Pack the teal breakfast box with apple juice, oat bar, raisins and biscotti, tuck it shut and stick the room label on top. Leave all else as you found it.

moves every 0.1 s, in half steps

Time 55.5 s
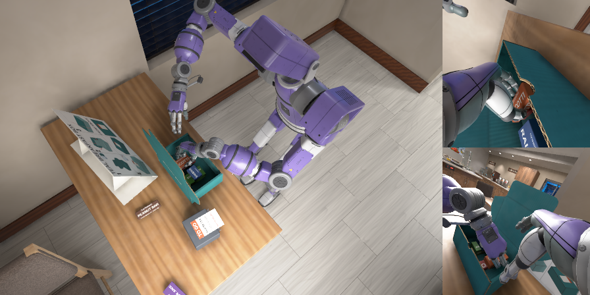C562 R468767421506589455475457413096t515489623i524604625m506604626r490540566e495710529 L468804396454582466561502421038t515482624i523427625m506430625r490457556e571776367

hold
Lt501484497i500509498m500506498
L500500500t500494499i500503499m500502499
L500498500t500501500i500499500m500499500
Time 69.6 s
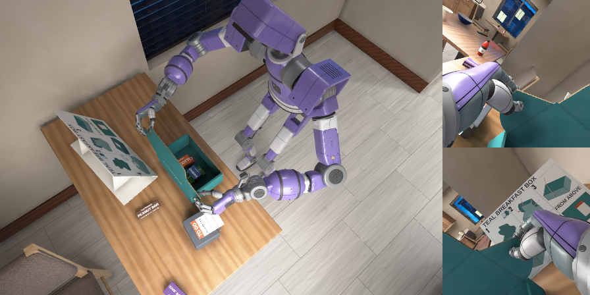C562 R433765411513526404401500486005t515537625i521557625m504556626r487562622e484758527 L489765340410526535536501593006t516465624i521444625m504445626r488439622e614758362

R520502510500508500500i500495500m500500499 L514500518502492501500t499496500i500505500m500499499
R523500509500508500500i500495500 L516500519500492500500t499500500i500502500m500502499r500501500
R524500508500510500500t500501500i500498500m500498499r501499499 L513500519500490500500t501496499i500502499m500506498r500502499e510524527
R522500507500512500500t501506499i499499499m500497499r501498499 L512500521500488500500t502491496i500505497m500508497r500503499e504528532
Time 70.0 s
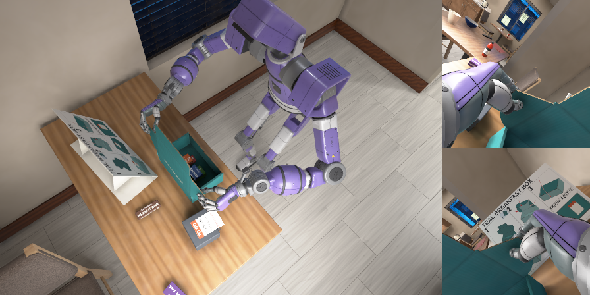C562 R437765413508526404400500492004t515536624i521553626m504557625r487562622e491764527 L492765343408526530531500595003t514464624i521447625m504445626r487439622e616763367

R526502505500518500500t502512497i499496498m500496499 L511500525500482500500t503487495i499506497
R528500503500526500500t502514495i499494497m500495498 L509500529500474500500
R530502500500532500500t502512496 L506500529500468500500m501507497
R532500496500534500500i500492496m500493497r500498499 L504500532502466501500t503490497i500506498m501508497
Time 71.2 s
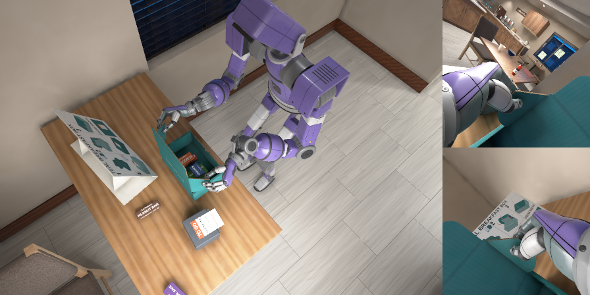C562 R449765412457526413410500544000t516540623i521554625m504554625r488560621e526786502 L494765355406526479478500598000t515461623i520448625m504447626r488441621e600786405

hold
Rt500509497m500496499 L495502504m500506497
R508502493t500504498i500496498m500498499e496500502 L495502511t501496499i500503499m500503499e498500499
R515502489t500499500i500501500m500500499e495498504 L493502520t500501500i500499500m501500500e499500494
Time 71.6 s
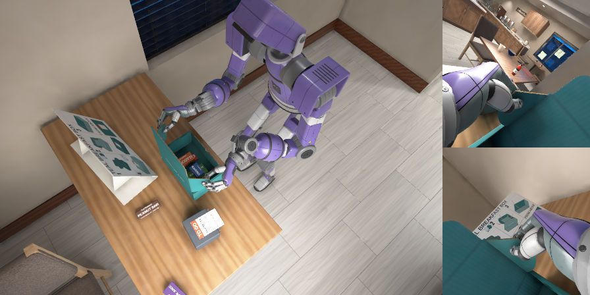C562 R450765412457526413410500544000t515540623i521554625m504554625r488560621e526786502 L494765356406526479478500598000t515461624i520447625m504447626r488441621e600786405

R523500485m500501500r500501500e495498504 L489502525m500499500r500499500e499498494
R526500482500496500500t500499500i500502500m500502500r500502500e496498502 L487500528502504501500t500502500i500499500m500498500r500498500e496498495
R527500480t500498500i500501500m500502500r500503500e494500501 L486500529t500502500i500498500m500498500r500497500e494500501
R525502479500496500500t500496500i500502500m500503500r500504500e491500498 L486500529500504500500t500504500i500497500m500497500r500496500
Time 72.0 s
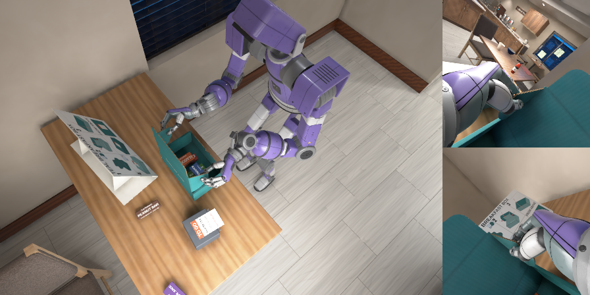C562 R454765409458526413410500543004t515539623i522558626m504557625r488561621e525786502 L493765361405526480479500598004t515463624i520444626m504444626r488439621e600786404

R523500479500496500500t500490501i500509500m500510500r500510501e488498499 L484500528500504500500t500510500i500489499m500488499r500491500
R519500481500494500500t500485500i499514498m500512499r500512501e487498501 L484502525500506500500t500514501i500484499m500486499r500489500
R517500483500494500500t500488501i499513498m500512500e492498501 L486502522500506500500t500510500i500484498m500486498r500491501
R515502486500494500500t500493500i499508498m500506500r500503500 L490502517500506500500t500505501i500489499m500488499r500496501
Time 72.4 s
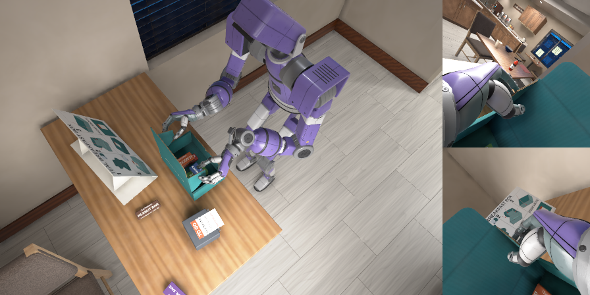C562 R459765406461526412408500540031t515525624i521573625m504570625r488573622e523786502 L490765366405526483482500598032t515475624i520428625m504430625r487428621e599786406

Rm500502500r500499500 Li501495499r500501500
Ri500500499m500499500r500497500 Lt500501500i501499500
Ri500496501 L499500502i501503501m500501500
Ri500495501m500497500 Li500504501m500505501
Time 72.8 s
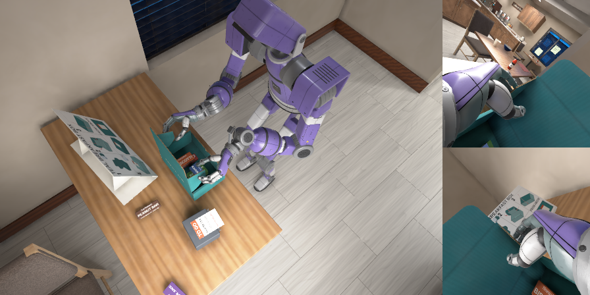C562 R460765405462526411408499539036t515523624i521575624m504574625r488571621e523786502 L490765367405526484484500599039t515477624i521422624m504423624r487428622e598786406

Ri500495501 Li500506501m500506501
Ri500495501m500497500 Li500506500
R502500501t500495501i501501501m500503500r500505500 L502500501t500506500i500499500m500497500r500494500
R507496515t500489500i501508500m500510500r500511500 L518496503t500512500i500492500m500489500r500488500
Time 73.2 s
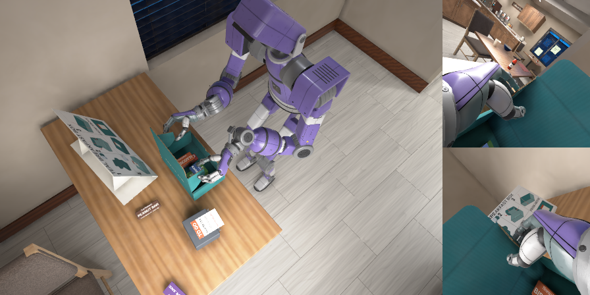C562 R460765405462526411408500539035t515523624i521573626m504571625r488572622e523786502 L490765367405526484484500599037t515478624i521425625m504427626r487428621e599786406

R510492530t500484500i501516499m500515500r500514500 L535492506t500515500i500485499m500485499r500486500
R510484544502500504500t500482500i500521499m500518500r500516500 L551492512493508502500i500487499m500488499r500489500
R505480551507498510500t500482500i500524498m500518500r500518500 L551498518488516506500i499491499m500495499e586486484
R492468541516496522500t500484500m500519499r500516500e468484551 L539510518476530512500i500499500e599474471
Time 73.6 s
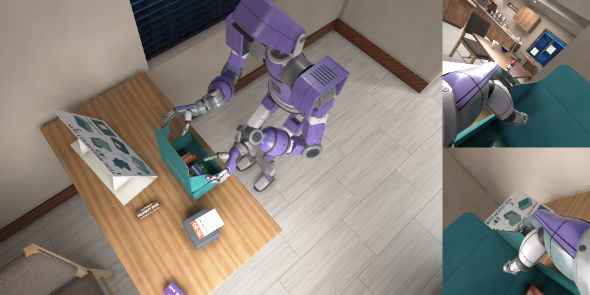C562 R462763413462527411408496538077t515503625i522596625m504592626r488591622e524785510 L499764370403524489489504599067t515492624i521409624m504411625r487413621e610785405

R479460525526494536500t500487499i499506500m500515499r500514500e446480540 L521518518468540516500t500501500i500503501m500502500e591470470
R480456500531492545500i499501501m500507500e444482519 L509522514461544516500i500505501m500503501e570474479
R493458480533492546500e450486498 L503520510456544512500i500505501m500502501e540486502
R504454464533492546500e451488479 L501514506452542507500i500505500e514498518
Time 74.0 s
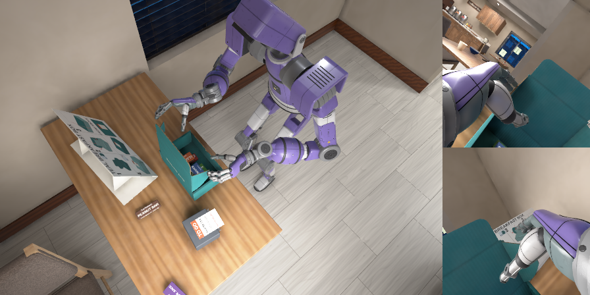C562 R459754414458533416412463529096t515490624i521604625m504605625r488605622e513781514 L501767373402513512516530594066t515493624i521411625m504413625r487413621e625780401

R509450454532492548500e448486469 L501510506450540500500i500504500
R512448449532492548500e446484465 L501508508447538498500i500504500
R512450449533492546500e446480463 L501506508447536498500
R515454446531492545500e447478461 L503506510447536498500e473508490
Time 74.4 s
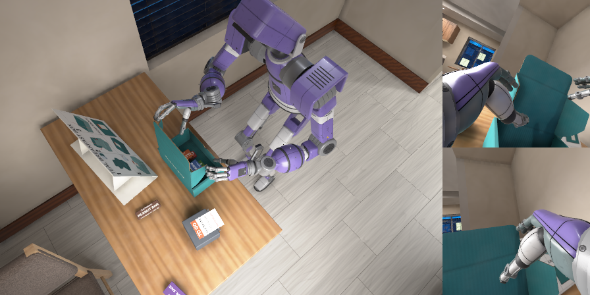C562 R460744405450537422430430512096t515490624i521602625m504605626r488605622e502778507 L502770375408522532539561569064t515493624i521414625m504414626r487413621e621783409

R514458441530492544500 L501504508447536498500i500502501e483496453
R511468431531490545500 L502504507445538497500
R501482428532490544500 L500506507448536497500i500501500
R483498438531492543500 L500508507448536496500
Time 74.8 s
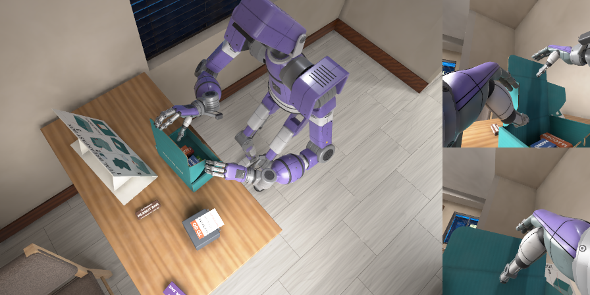C562 R462738391443537427456411490096t515490624i521602625m504605626r488605622e492773498 L503771377418538543553579530064t515493624i521415626m504414626r487413621e617781398

R471508451527492537500 L500510507448536494500i501500500
R471510469520494527500 L498514506449536488500i501498500e482472427
R477508481513496517500 L498518506449536482500i500498500m500499500e480466423
R487506491504498508500 L496520505450534480500e477464426
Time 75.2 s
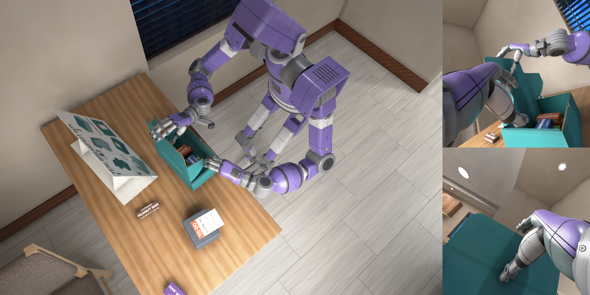C562 R457739384438535430476406475096t515490624i521602625m504605626r488605622e486768496 L503775379433560544561578486064t515493624i521414626m504414626r487413621e614776383

L496522505447532481500
L495522504450530480500
L496520505451530482500
L498516503463524486500r500499500
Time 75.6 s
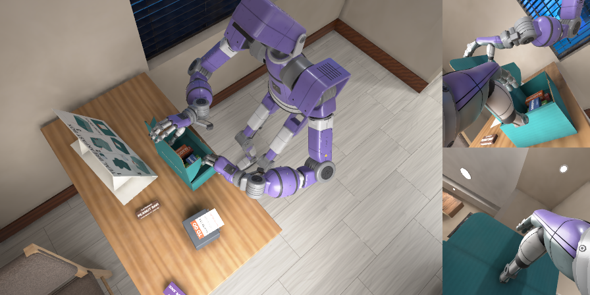C562 R456739383437534430477406475096t515489624i521602625m504605626r488605622e486768496 L503780379451582531563557447065t515493624i521414626m504413626r487414621e608768370

L499514502475516489500
L500516500488508493500
L500518500
L499512502
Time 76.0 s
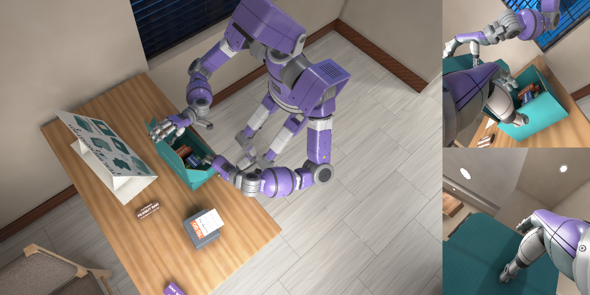C562 R456739384437534430477406475096t515489624i521602625m504605626r488605622e486768496 L503784379458587524561547436065t515493624i521414626m504413626r487413621e605766367

hold
hold
hold
R511486508502498501500 L498492513500498500500
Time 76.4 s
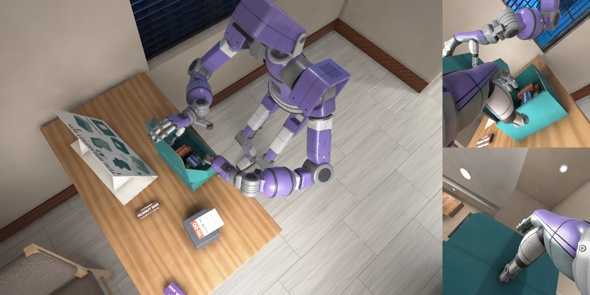C562 R456739384437534430477406475096t515489624i521602625m504605626r488605622e486768496 L503784379458587524561547436065t515493624i521414626m504413626r487413621e605766367

R525472521502496501500e486486519 L496484529500496500500
R532470551500492500500e483482550 L495470551500494500500
R527482575500490500500e489482579 L493466564499492502500
R496508566500492500500e496482584 L494480562502492501500
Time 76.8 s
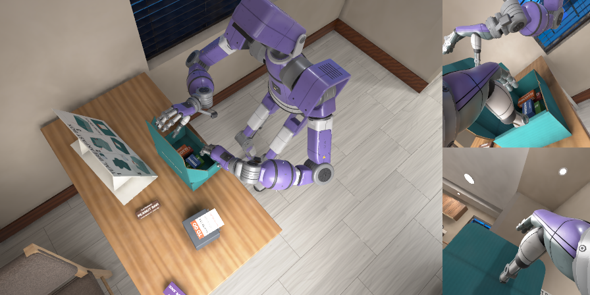C562 R462735395441534427479406473096t515489624i521602625m504605626r488605622e483766505 L501779390456587522563547439065t515493624i521414626m504413626r487413621e606767368

R463526540500494500500e501484563 L495502551502492501500
R455528507500496500500 L497520525
R467518488 L498526509
R483508485 L502524501500500500500
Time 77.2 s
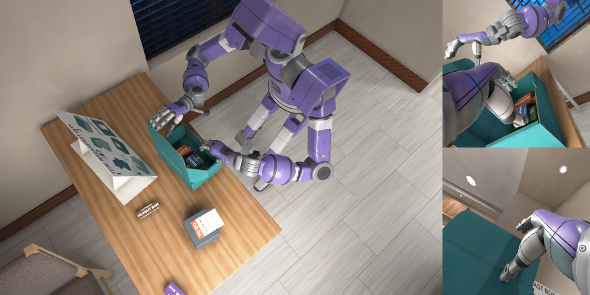C562 R454739396443534425479406473096t515489624i521602625m504605626r488605622e484764512 L501783395456587521565548441065t515493624i521414626m504413626r487413621e607769371

L500520500
L500512500
hold
hold
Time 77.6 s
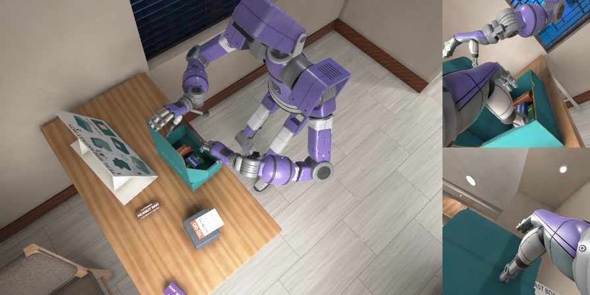C562 R454739395443534425479406473096t515489624i521602625m504605626r488605622e484764512 L501785395456587521565547441065t515493624i521414626m504413626r487413621e608770372

R494510495501500498500t500498500i501504499m500502500r500502500 L500504500
R485520489502500497500 L497506500
R483526485
R488522489500500500500i500501500 Lt501502501
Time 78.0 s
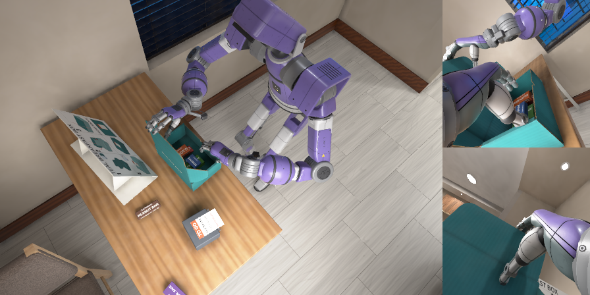C562 R451743393443536426478407472096t515488623i521606624m504606626r488607622e484765510 L501785395456587521565547441064t515492624i521414626m504413626r487413621e608770372

R495516496491500506500
R504508505481500516500e542538496
R513510509473500520500e552544496
R516512512471500523500e542534496 Lt500503500
